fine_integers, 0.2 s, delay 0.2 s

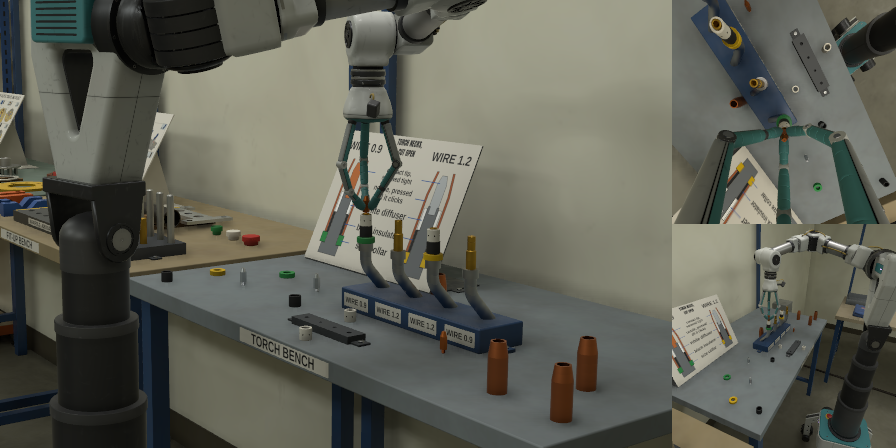R 520 -62 194, 0 0 -100, -33 94 0, 5, tips 0 -9 199, 8 5 199, -8 4 199. Base. Camera -884 -1366 482, 70 69 -17, 70 -71 1
51962,-6242,19446,-5336,30942,32,545,0,-859,19909,828,483,19904,-805,442,19902,0,0,0

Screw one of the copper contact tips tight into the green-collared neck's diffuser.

51999,-6256,19433,3101,31261,25,601,0,-1014,19914,902,571,19911,-869,528,19903,-2,3,1
